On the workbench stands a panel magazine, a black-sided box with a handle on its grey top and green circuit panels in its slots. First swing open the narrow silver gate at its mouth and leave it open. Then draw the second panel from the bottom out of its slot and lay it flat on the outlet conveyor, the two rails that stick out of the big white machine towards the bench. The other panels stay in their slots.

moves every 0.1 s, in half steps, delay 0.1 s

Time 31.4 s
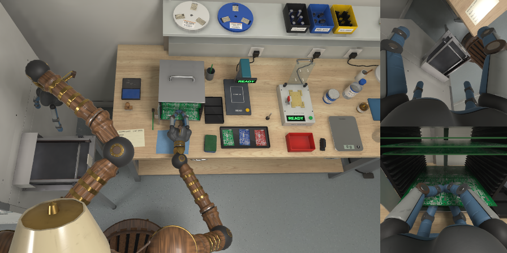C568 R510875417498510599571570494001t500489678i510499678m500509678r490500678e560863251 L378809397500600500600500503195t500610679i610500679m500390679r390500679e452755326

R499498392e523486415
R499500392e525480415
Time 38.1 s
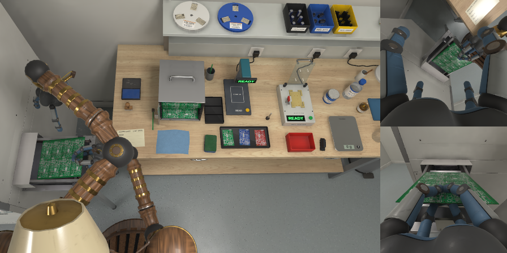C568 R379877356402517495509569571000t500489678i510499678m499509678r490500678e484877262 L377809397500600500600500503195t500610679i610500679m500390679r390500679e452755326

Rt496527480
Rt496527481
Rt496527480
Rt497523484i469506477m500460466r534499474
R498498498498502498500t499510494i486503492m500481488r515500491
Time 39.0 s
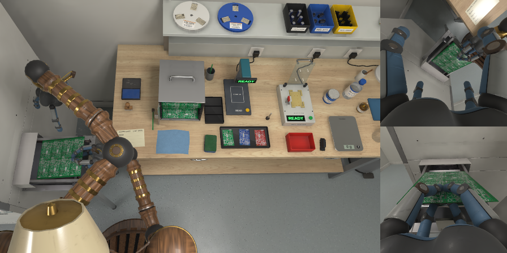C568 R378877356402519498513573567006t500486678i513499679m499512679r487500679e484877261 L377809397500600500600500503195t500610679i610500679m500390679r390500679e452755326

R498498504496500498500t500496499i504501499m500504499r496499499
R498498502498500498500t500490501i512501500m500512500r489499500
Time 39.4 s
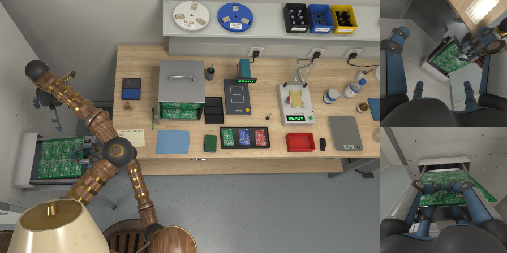C568 R378877358402521498514574566024t500478679i522500678m499522678r477500679e483877262 L377809397500600500600500503195t500610679i610500679m500390679r390500679e452755326

R498494500500500498500t500497500i504500501m501507501r491499499
Rm500500501
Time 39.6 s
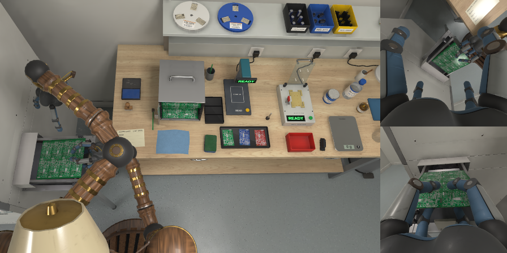C568 R378876358402522498515574566035t500475679i526500678m500529678r469500678e482877262 L377809397500600500600500503195t500610679i610500679m500390679r390500679e452755326

R500498498500500498500m500497500r500499499
Rm500496500r502499500
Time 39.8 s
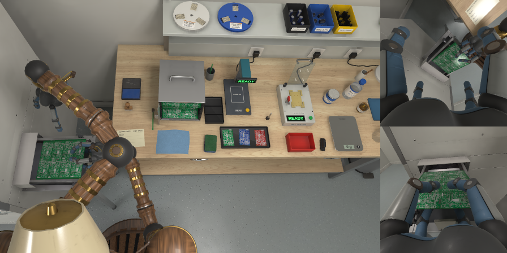C568 R378876358403523498515573566034t500475679i526500679m500528679r468500678e482877263 L377809397500600500600500503195t500610679i610500679m500390679r390500679e452755326

Rr503499500
Rm500497500r504499501
R498504500504500498500r505500500
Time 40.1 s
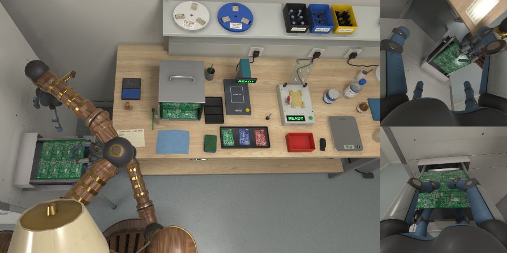C568 R378876358403523498515573566032t500475679i526500679m500527679r469500678e482877263 L377809397500600500600500503195t500610679i610500679m500390679r390500679e452755326

R496510504506498496500r505500500
R496516504508498496500r505500500
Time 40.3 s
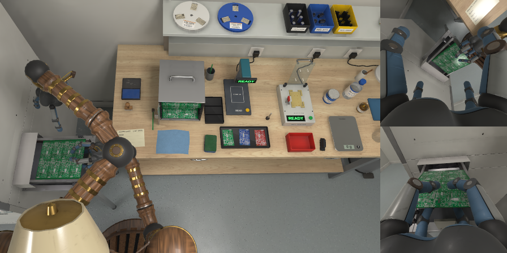C568 R378877358403524498516572567032t500475679i526500679m500526679r471500679e482876263 L377809397500600500600500503195t500610679i610500679m500390679r390500679e452755326

R496522502508498496500m501498499
R498524500506498496500r503500500
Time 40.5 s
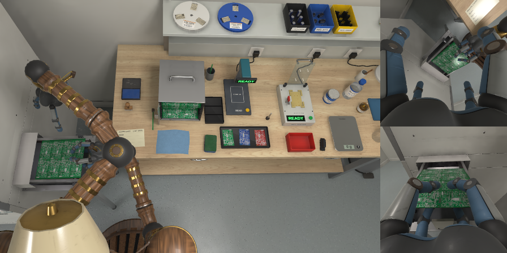C568 R377879359403525498516570570031t500475679i526500679m500525679r473500679e481876263 L377809397500600500600500503195t500610679i610500679m500390679r390500679e452755326

R500524498502500496500m501499499
R500522498500500496500r502500499
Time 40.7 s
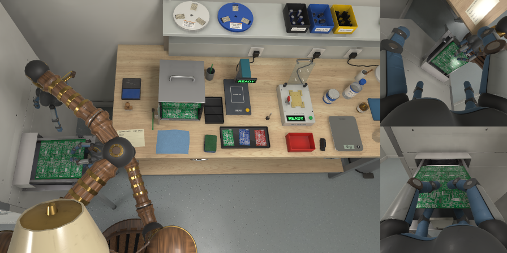C568 R377882359404526497517568571031t500475679i526500679m500525679r475500679e481876263 L377809397500600500600500503195t500610679i610500679m500390679r390500679e452755326

R500520498
R500516498r501500499
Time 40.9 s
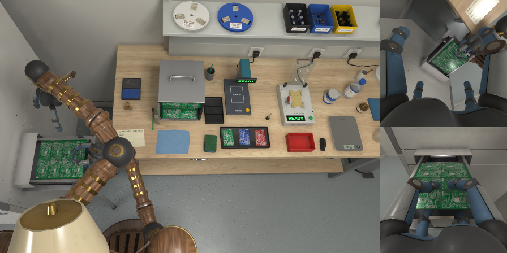C568 R377885359404527497517568571031t500475679i526500679m500525679r475500679e481876263 L377809397500600500600500503195t500610679i610500679m500390679r390500679e452755326

R500512498
hold
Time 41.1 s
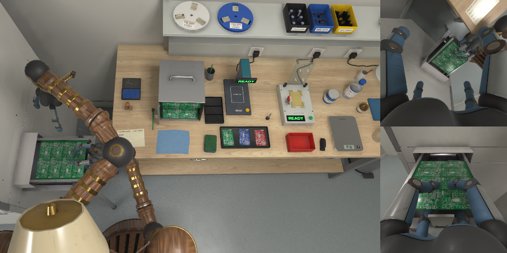C568 R377887359404528497517568571031t500475679i526500679m500525679r476500679e482876263 L377809397500600500600500503195t500610679i610500679m500390679r390500679e452755326

Rm500501500r499500500
hold
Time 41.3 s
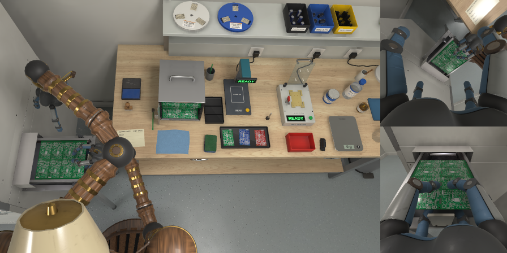C568 R377887359404528497518568571031t500475679i526500679m501525678r475500679e482876263 L377809397500600500600500503195t500610679i610500679m500390679r390500679e452755326

hold
R502498498t500495500i504500500m499505500r494500500
R504496498t500489500i510500500m499510500r489500500
R508494498t500485500i515500500m500515500r484500500
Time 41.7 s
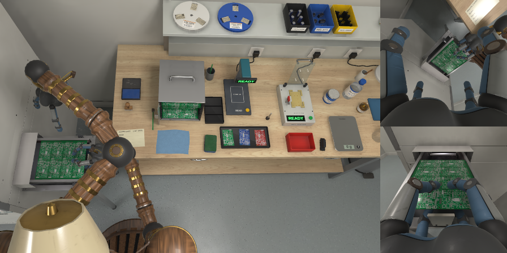C568 R377887359404528497518568571036t500472679i528500679m500528678r472500678e482876263 L377809397500600500600500503195t500610679i610500679m500390679r390500679e452755326

R510494499t500483500i518500500m500518500r482500500
R512496497t500483500i518500500m500519500r482500500
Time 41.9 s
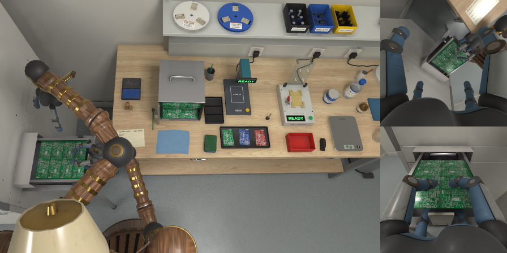C568 R378887359404528497518568571056t500462679i537500679m500537678r463500678e482877263 L377809397500600500600500503195t500610679i610500679m500390679r390500679e452755326

R512496495t500483500i519500500m500519500r482500500
R512496495t500487500i514500500m500514500r486500500
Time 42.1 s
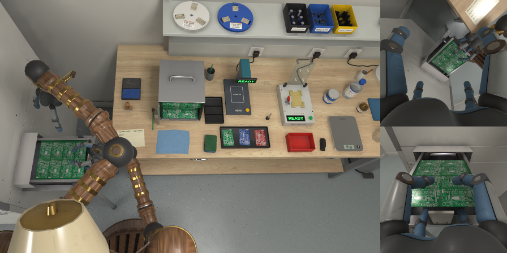C568 R380886359404528497518568571079t500450679i548500679m500548678r452500678e483877263 L377809397500600500600500503195t500610679i610500679m500390679r390500679e452755326

R512496495
R514494495
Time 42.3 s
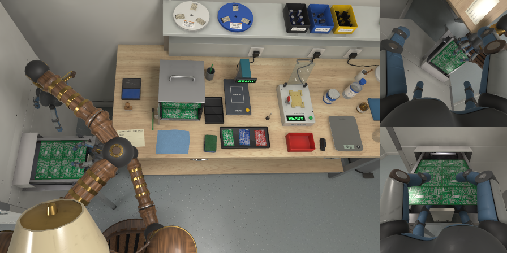C568 R381886358404528497518568571096t500442679i557500679m500558678r443500678e484877262 L377809397500600500600500503195t500610679i610500679m500390679r390500679e452755326

R514494495
R514496495
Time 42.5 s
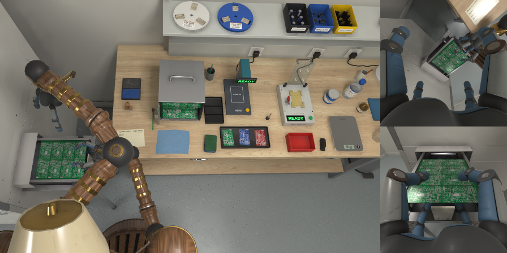C568 R383885358404528497518568571099t500440679i559500679m500559678r441500678e485877262 L377809397500600500600500503195t500610679i610500679m500390679r390500679e452755326

R516496497
R516496499
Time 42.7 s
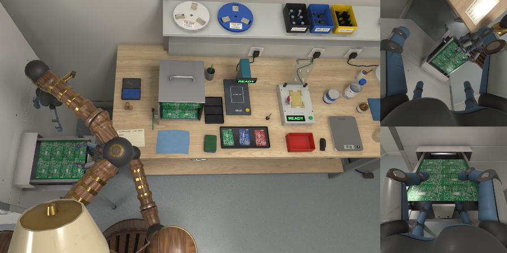C568 R384885358404528497518568571100t500440679i559500679m500559678r440500678e486877261 L377809397500600500600500503195t500610679i610500679m500390679r390500679e452755326

R514496499
R514494499
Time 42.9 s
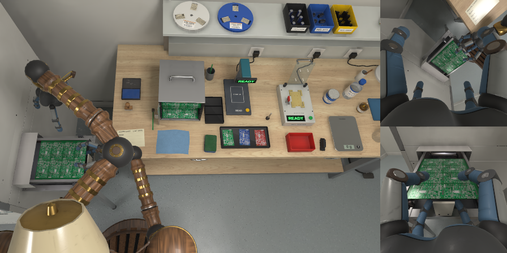C568 R386885358404528497518568571100t500440679i559500679m500559678r440500678e487878261 L377809397500600500600500503195t500610679i610500679m500390679r390500679e452755326

R516494497
R516492497
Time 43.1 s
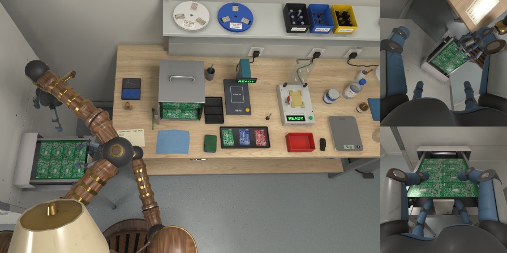C568 R388884358404528497518568571100t500440679i559500679m500559678r440500678e488878261 L377809397500600500600500503195t500610679i610500679m500390679r390500679e452755326

R516486499
R516474499
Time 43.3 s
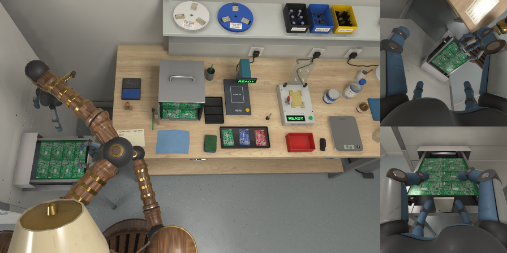C568 R390883358404528497518568571100t500440679i559500679m500559678r440500678e488878261 L377809397500600500600500503195t500610679i610500679m500390679r390500679e452755326

R516462499
R518448497
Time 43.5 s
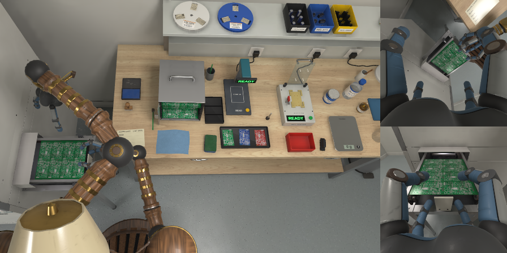C568 R392880358404528497518568571100t500440679i559500679m500559678r440500678e488878261 L377809397500600500600500503195t500610679i610500679m500390679r390500679e452755326

R520436497
R524432497
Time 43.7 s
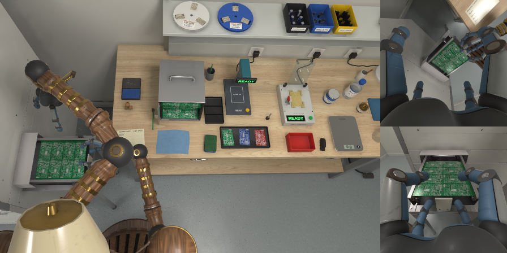C568 R394874358404528498518568571100t500440679i559500679m500559678r440500678e488878261 L377809397500600500600500503195t500610679i610500679m500390679r390500679e452755326

R528432500
R528442500
